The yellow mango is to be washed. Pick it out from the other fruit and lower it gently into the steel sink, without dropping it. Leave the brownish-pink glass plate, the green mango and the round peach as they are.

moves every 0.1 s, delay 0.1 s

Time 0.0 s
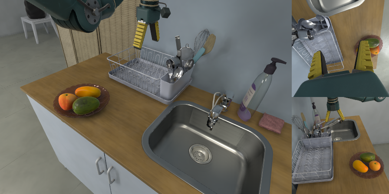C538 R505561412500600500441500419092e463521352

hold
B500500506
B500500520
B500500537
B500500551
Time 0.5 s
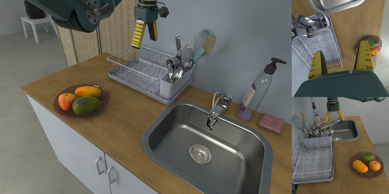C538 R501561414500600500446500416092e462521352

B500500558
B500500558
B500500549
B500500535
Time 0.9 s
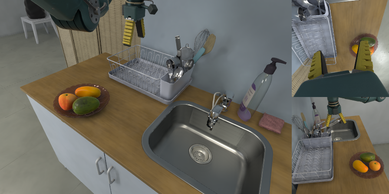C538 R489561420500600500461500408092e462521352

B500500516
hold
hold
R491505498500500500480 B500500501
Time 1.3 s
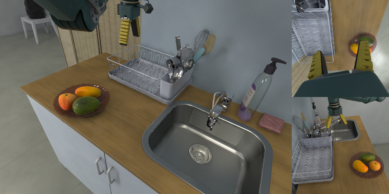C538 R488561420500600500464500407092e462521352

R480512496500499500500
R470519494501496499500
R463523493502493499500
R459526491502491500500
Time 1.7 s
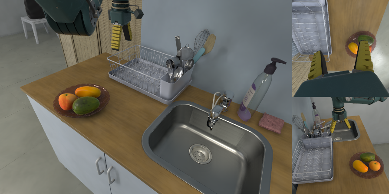C538 R475569419502600501469502405092e462523345

R458528491503489500500
R457529492504489500500
R458529492503489500500
R459530492503488501500
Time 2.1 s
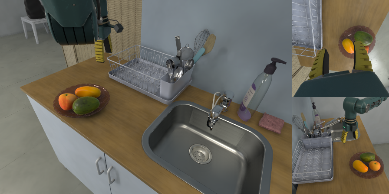C538 R456582416503600505486506401072e466525339

R460532493503488501500
R462535493503489501500
R464536494504489501500
R471535494503491501500
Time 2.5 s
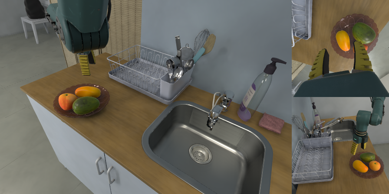C538 R439597413502599510503510401072e469529340

R478533496502494501500
R486527498
R493519499
R498510500
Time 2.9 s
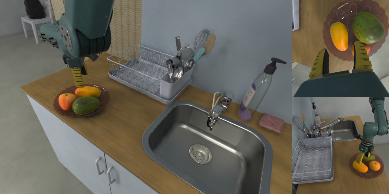C538 R432609412502599512509512401072e469532343

hold
hold
hold
R500507501
R500515503500500501500
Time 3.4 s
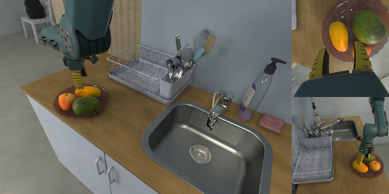C538 R432610412501599512508512401072e468533343

R500522504500500502500
R500527504
R500527503501501501500
R500523503
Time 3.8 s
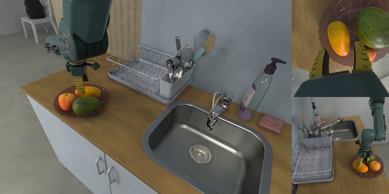C538 R432621414499599512508512401072e466536346

R500519503
R500516502
R500512501
R500508500
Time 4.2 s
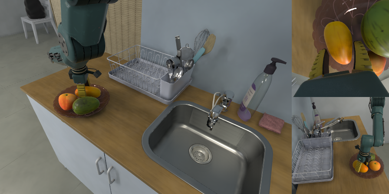C538 R433629415499599512507512401072e464538348

R499503501
hold
hold
hold
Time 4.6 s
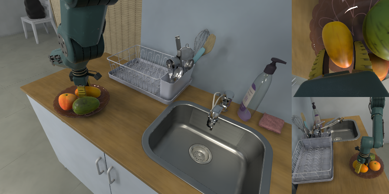C538 R432630415499599513507513401072e463538348

R500500500500500500487
hold
hold
hold
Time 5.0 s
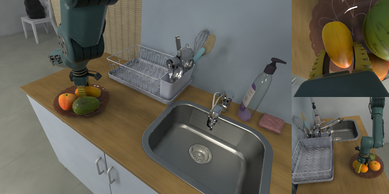C538 R432630415499599513507513401064e463538348

hold
hold
R500494500500500500494
R500488499
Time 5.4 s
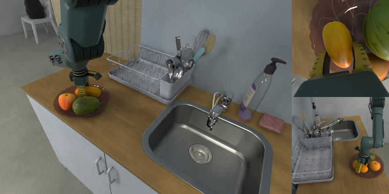C538 R432629415499599513507513401062e464538348

R501480498
R502473496
R508468493
R516466489499499500500
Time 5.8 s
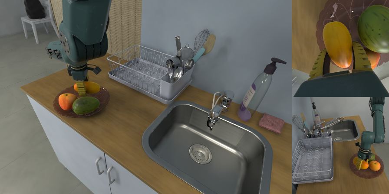C538 R434618413499599513507513401061e468535343

R528471484499498500500
R537478480499497500500
R544487478499496499500
R546494479499495499506
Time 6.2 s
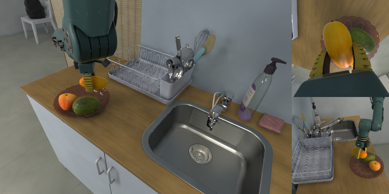C538 R449608404498599512512512401061e475528330

R547499478499494499500
R547502478499493499500
R547503478499493499500
R547502479499493498500
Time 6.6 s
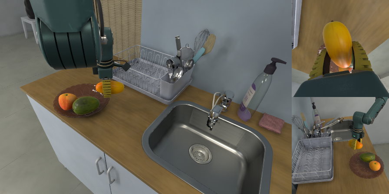C538 R469608393496599510522511403061e467527316

R547502479499493498500
R548503479499493498500
R548502479499493498500
R548502478498493498500
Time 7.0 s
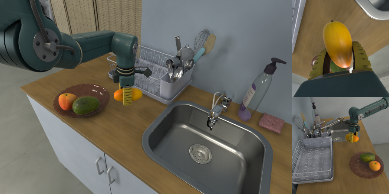C538 R489609383495599509532510406061e447529321

R549502478498493498500
R549502479498493498500
R548503479498493498500
R548504478498493498500
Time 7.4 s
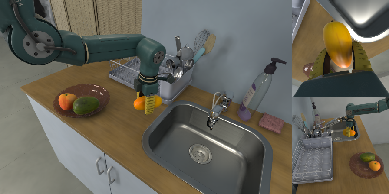C538 R510610372496600508542509410061e446534339

R547509478498493499500
R546514480498493499500
R543522481498493498500
R537530483498494498500
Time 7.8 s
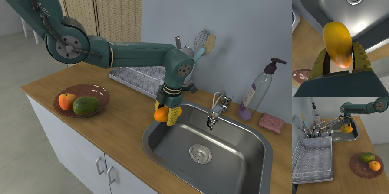C538 R529617362496600506552507415061e460539350

R529538487499496498500
R522544491499497498500
R513548495
R507547498
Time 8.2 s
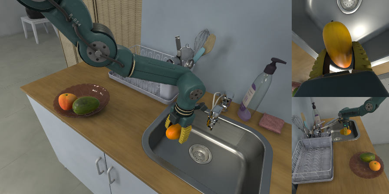C538 R538637358496600504556506417061e475542354

R503542499
R502535500
R501525500
R500516501
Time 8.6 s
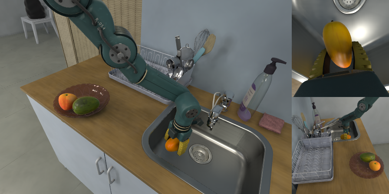C538 R539652357497600504556505417061e486543356

R500507501
hold
hold
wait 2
R500502500
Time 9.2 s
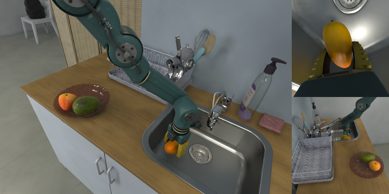C538 R539654357497600504556505417061e488543357

R500509500e501509500
R501516500e500517500
R500522499e502520500
R501522500e503520500
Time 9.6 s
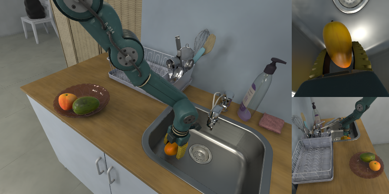C538 R539660357497600504556505417061e489549357

R500519500e498521499
R500512500e494518498
Re496509499
hold
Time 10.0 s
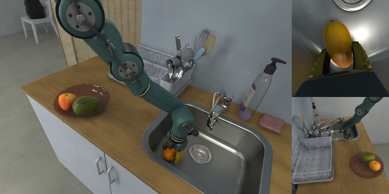C538 R539667357497600504556505417061e488556357

hold
hold
hold
R500500500
R500502500
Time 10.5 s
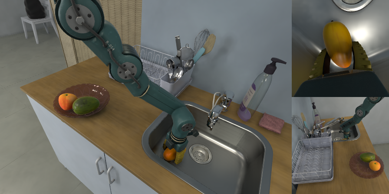C538 R539667357497600504556505417061e488556357

R500503500
R500503500
R501503500
R500503500
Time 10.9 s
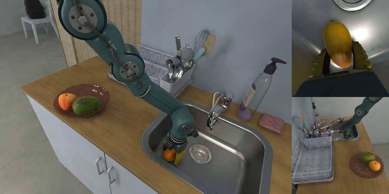C538 R539669357497600504556505417061e490555357

R500499500
hold
hold
hold
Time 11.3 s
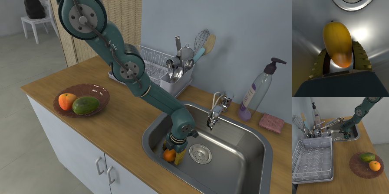C538 R539668357497600504556505417061e490556357

R500499500
hold
R500500500500500500524
hold
hold
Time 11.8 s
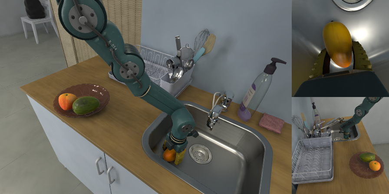C538 R539668357497600504556505417072e490556357

hold
R500497500
R500490500
R500481500
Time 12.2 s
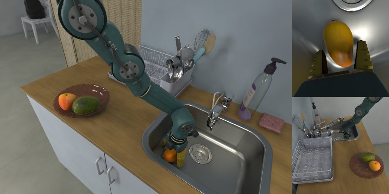C538 R539667357497600504556505417086e487556357

R500469500
R500459500
R499452500
R500448500
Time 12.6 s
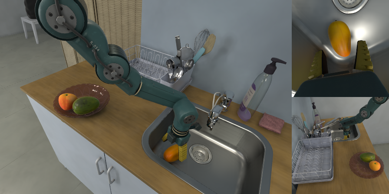C538 R539652357497600504556505417086e475555354

R501447500
R501448500
R500451500
R500458500
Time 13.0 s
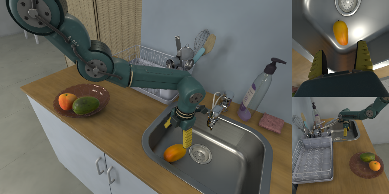C538 R539629357498600504556504417086e467551352

R500469500
R501480500
R500491500
hold
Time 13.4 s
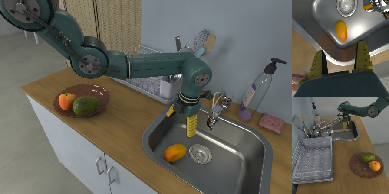C538 R539617357497600504556505417086e466549351

hold
hold
hold
hold
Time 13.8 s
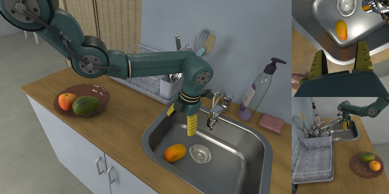C538 R539616357497600504556505417086e466549351

hold
hold
hold
hold
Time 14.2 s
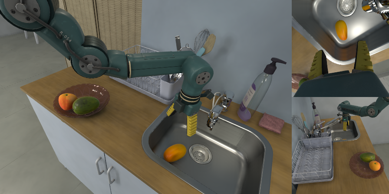C538 R539616357497600504556505417086e466549351

done
